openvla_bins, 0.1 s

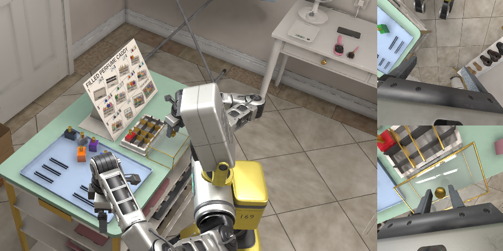R -69 27 1916, -22 64 73, 64 -47 60, 40. L -244 254 1295, -12 72 69, 4 69 -72, 110. Base. Camera 2207, 12 -72 -69

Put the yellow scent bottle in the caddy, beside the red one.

130 116 125 128 128 128 93 128 128 128 128 128 128 255 128 128 128
